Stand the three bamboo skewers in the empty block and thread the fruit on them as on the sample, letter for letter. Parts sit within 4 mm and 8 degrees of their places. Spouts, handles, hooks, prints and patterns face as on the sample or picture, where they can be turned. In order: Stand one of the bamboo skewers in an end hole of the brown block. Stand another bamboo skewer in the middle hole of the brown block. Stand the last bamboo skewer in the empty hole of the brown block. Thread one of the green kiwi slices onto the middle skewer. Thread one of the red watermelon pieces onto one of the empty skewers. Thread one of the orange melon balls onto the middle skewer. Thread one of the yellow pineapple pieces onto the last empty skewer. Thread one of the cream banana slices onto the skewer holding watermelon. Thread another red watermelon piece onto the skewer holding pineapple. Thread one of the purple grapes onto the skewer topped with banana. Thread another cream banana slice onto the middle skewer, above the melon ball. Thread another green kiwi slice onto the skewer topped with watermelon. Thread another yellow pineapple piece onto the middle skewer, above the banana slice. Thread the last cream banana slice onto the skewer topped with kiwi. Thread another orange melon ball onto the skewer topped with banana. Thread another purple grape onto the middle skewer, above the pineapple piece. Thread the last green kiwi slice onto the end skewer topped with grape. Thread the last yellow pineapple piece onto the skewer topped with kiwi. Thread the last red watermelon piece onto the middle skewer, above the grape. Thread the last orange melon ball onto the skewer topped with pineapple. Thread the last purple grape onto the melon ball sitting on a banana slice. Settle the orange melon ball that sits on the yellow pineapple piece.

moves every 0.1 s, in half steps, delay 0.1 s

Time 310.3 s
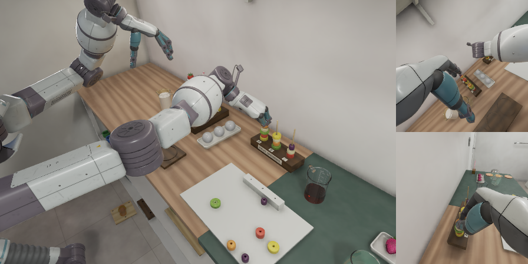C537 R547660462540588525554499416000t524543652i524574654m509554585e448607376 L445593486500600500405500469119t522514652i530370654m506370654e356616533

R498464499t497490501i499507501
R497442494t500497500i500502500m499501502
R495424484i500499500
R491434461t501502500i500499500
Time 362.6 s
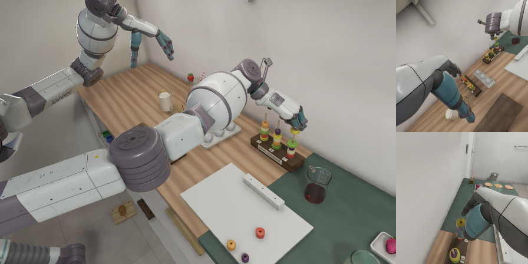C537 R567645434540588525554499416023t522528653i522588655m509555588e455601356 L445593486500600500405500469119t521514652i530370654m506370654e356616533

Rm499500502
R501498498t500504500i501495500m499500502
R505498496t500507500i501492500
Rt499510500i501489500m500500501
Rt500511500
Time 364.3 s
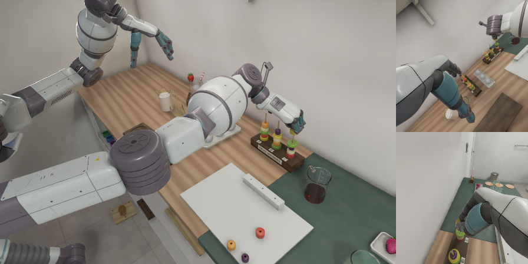C537 R567648433541588525554499416000t523543653i524571655m509554588e455602356 L444593486500600500405500469119t522514652i530370654m506370654e356616533

R497540501t499507498i501493498m500500496
R497558501t499505498i501495498m500500496
R499568502t499503499i501497499
R499564502t498502499i500498499m500501499
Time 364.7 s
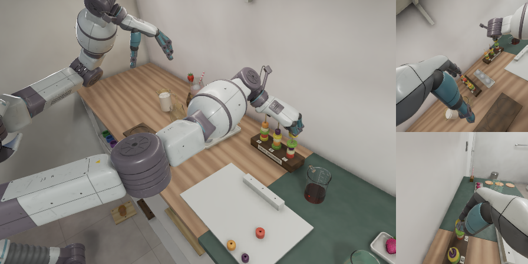C537 R567652433541588525554499416000t523543653i524571655m509554583e456605355 L444592486500600500405500469119t522514652i530370654m506370654e356616533

R499552502t498504499i500496499
R500536500t499507498i501492498
Rt499510497i501490497m500501499
R502522501i501489496m500501498
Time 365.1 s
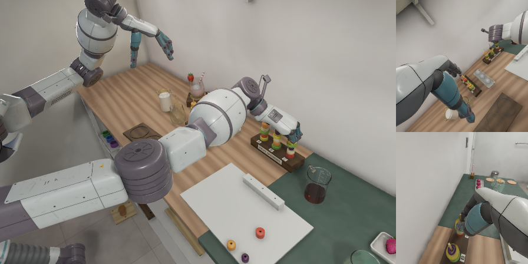C537 R566659433541588525554499416000t523543653i525571655m509555582e456608354 L444592486500600500405500469119t521514652i530370654m506370654e356616533

Rt499509498i501491497
Rt499508498i501492498m500500498
Ri501493498
R502516501t498504498i500496498m500499501
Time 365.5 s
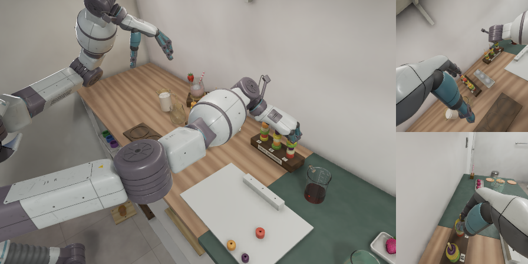C537 R566659433541588525554499416000t524543653i525571655m509556580e456608354 L444592485500600500405500469119t521514652i530370654m506370654e356616533

R502506501t498496500i499506500m500501505
R502500501t498489500i498513500m500499511
R501494498t498488501i498515501m500499507
R501478498t498487501m500500504
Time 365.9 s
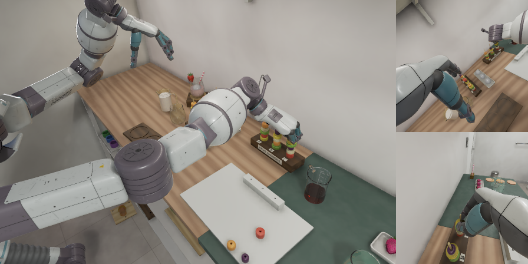C537 R566659434541588525554499416005t523540653i524576654m509555584e456608354 L445593486500600500405500469119t522514652i530370654m506370654e356616533

R499460497m499500503
R494436490t500498500i500501500
R486424479t500501500m500500503
R472448454t500502500m500500502
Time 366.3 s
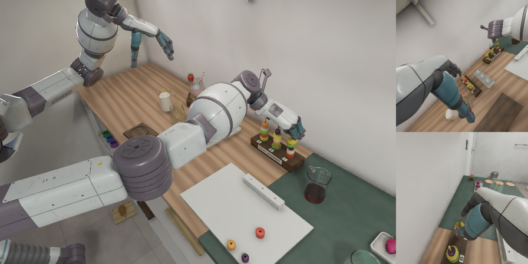C537 R566652433540588525554499416022t521528653i522586655m508555590e456604353 L445593486500600500405500469119t521514652i530370654m506370654e356616533

R454494428m500500502
R447530411
R444538409
R443542411
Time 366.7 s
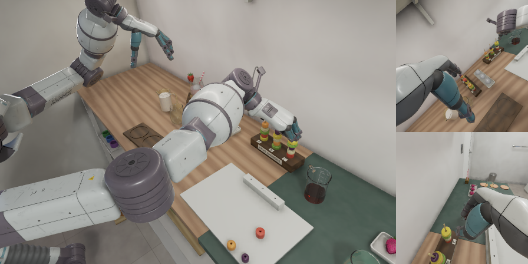C537 R558647420541588525554498416020t521530653i523586655m508554593e459600333 L444593486500600500405500469119t521514652i530370654m506370654e356616533

R443540411
R443540411
R443540411500498504500
R443542411
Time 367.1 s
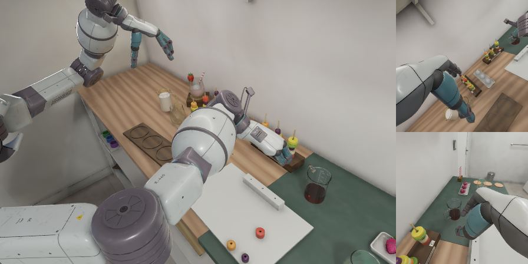C537 R546654402541588525554498416020t521530653i523586655m508554593e459603309 L445593486500600500405500469119t521514652i530370654m506370654e356616533

R445542410
R444542412
R443540411
R443540411
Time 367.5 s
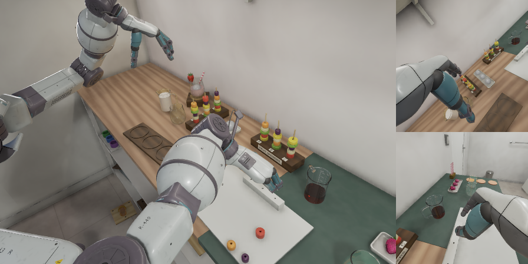C537 R533663382540588526555499416020t521530653i523586655m508554593e453607283 L445593486500600500405500469119t522514652i530370654m506370654e356616533

R443540411
R444540412
R447538416
R457530432e463506433
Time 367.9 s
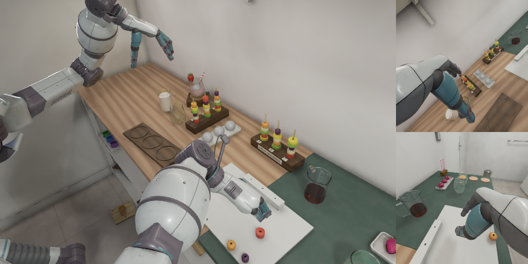C537 R523670366540588526555499416020t521530653i523586655m508554593e447610269 L445593486500600500405500469119t521514652i530370654m506370654e356616533

R469520452e475500457
R485510476
R495506493
hold
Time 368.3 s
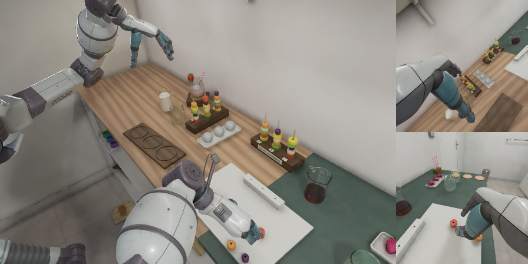C537 R516675355540588525555499416020t521530653i523586655m508554593e441611258 L444593485500600500405500469119t521514652i530370654m506370654e356617532

hold
R512508504499498502500
R525514509
R535522511
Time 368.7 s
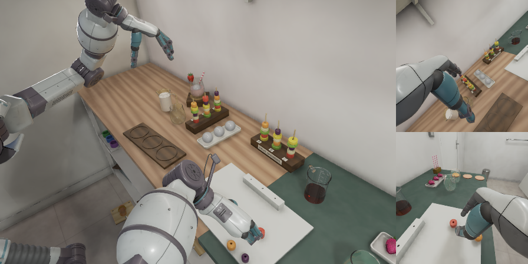C537 R517675356539588525555500417020t521530653i523586655m508554593e442611259 L445592486500600500405500469119t522514652i530370654m506370654e357616532

R536526512
R525530509
R512532504
R503530499
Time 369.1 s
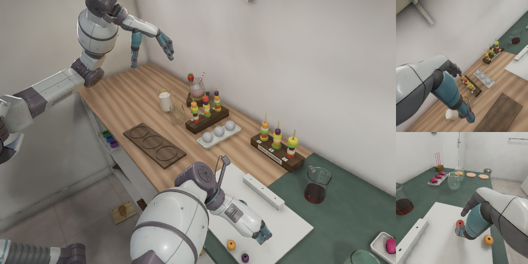C537 R523680358538589525556500417020t521530653i523586655m508554593e444613263 L445593486500600500405500469119t521514652i530370654m506370654e357616532

R501524498
R500514500
hold
hold
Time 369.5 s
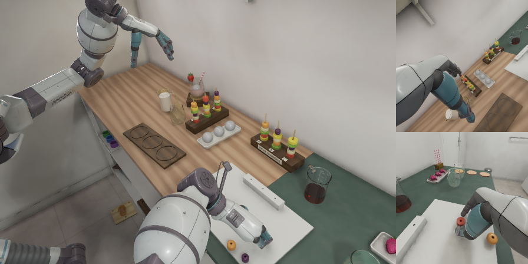C537 R524685358539589526556500417020t521530653i523586655m508554593e444615263 L445593486500600500405500469119t522514652i530370654m506370654e357616532

hold
R501500498t500504500i500496500
Rt500506500i500494500
hold
Rt500505500i501494500
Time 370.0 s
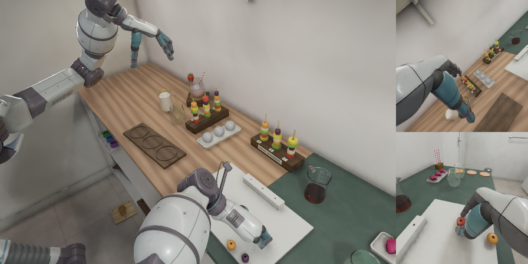C537 R524685358539589525556500417015t521533653i523583655m508554593e444615263 L445593486500600500405500469119t521514652i530370654m506370654e357616532

Rt500505500i501494500
Rt501509497i502490497m500500499
Rt502519494i503481494m500499496
Rt502527490i504474490
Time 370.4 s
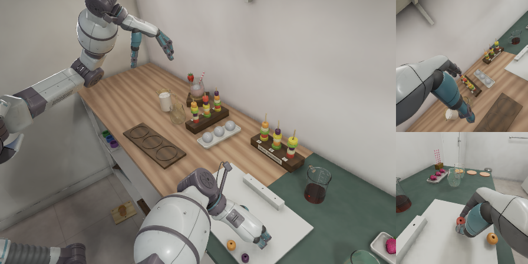C537 R524685358539589525556500417010t522536654i523579655m508554593e444615263 L445593486500600500405500469119t521514652i530370654m506370654e357616532

Rt502526491m500500496
Rt502526491m500500496
Ri504474491m500500496
Rm500500496
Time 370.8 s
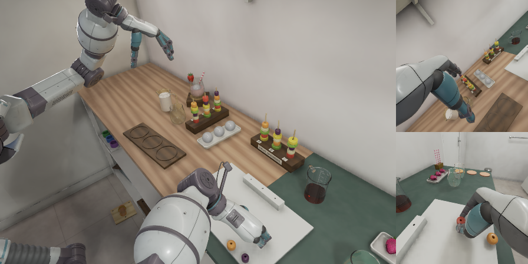C537 R524685358539589525556500417008t522538653i523578655m509554588e444615263 L445593486500600500405500469119t521514652i530370654m506370654e357616532

R501488503
R503468506m500500496
R511450526
R520442556m500500496e525472547
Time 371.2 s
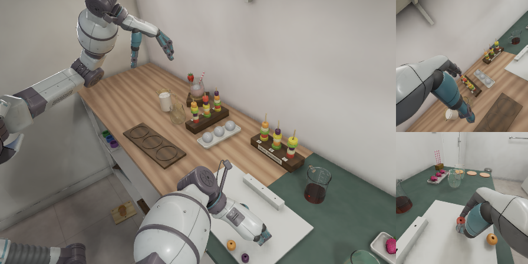C537 R524683358539589525556500417008t522538653i523578655m509554584e444614264 L445593486500600500405500469119t521514652i530370654m506370654e357616532

R529444583e537470576
R533452596
R536460600m500502498
R537458601
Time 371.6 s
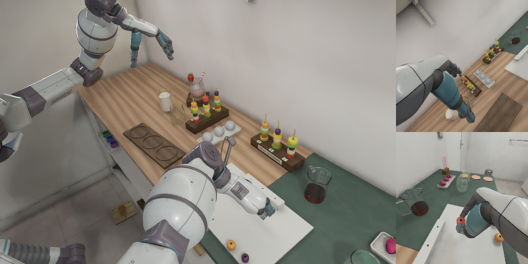C537 R529672373538589525556500417008t522538653i523578655m509554580e451609277 L444592486500600500405500469119t521514652i530370654m506370654e356616533

R537456598498502499500
R534458599
R535458602
R537458601
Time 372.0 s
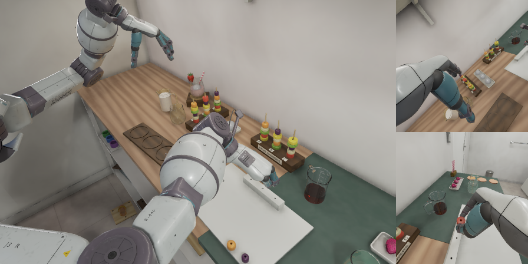C537 R537663393538589524555499416009t522538653i523578655m509556578e457606298 L445593485500600500405500469119t522514652i530370654m506370654e356616533

R536458600
R536458600
R536456600501500498500
R536458600
